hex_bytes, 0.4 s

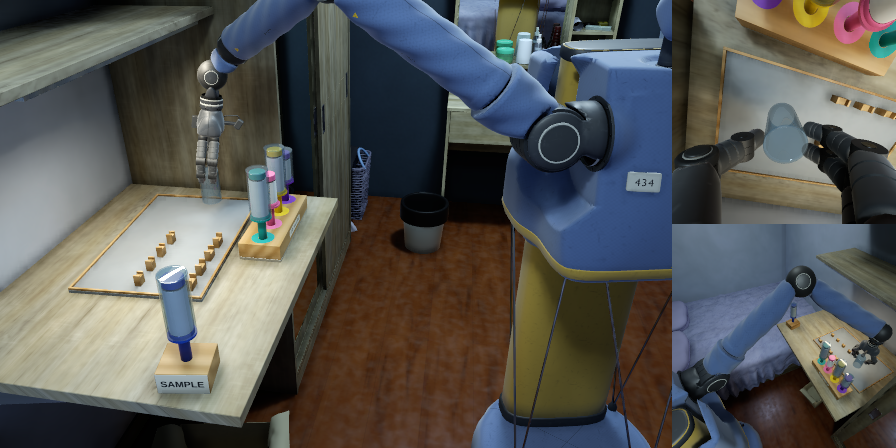R -361 638 1489, -14 99 -8, 7 -7 -99, 48, tips 0 -36 176, 15 34 178, -15 35 178. Base. Camera 1658, -1 48 88, 100 2 0

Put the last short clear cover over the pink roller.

97EA184BE7868524D8C82800800800800800800800800800800800800
